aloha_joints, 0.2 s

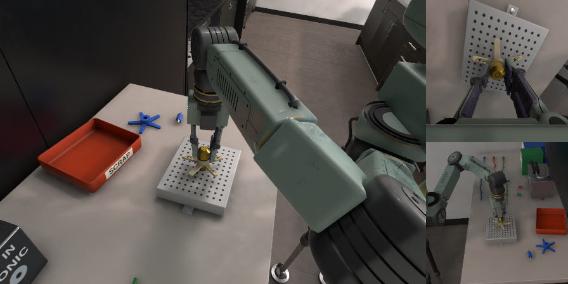R joints -60 113 71 124 -120 -91 -162, 577 -60 96, 0 0 -100, -100 -6 0, 28. Torso joints 606. Base. Camera 583 367 511, -4 -74 -67, -100 -3 9
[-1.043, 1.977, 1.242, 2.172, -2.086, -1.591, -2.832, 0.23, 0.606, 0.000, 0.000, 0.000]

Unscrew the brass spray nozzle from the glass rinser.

[-1.042, 1.975, 1.242, 2.172, -2.085, -1.592, -2.824, 0.32, 0.606, 0.000, 0.000, 0.000]
